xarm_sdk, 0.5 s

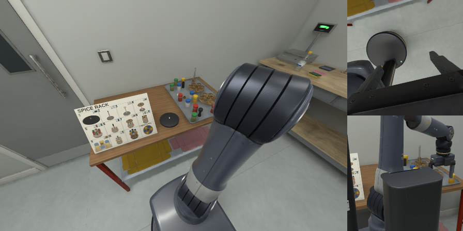R 191 -336 228, 0 0 -100, 0 -100 0, 110. Base. Camera 12 117 708, 63 -31 -71, -45 -89 0
arm.set_servo_cartesian([191.3, -336.0, 228.2, 180.0, 0.0, 0.0])
arm.set_gripper_position(850)
base.move(0.0, 0.0, 0.0)

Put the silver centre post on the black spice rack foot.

arm.set_servo_cartesian([191.6, -336.2, 228.0, 180.0, 0.0, 0.0])
base.move(62.4, -125.2, -0.8)
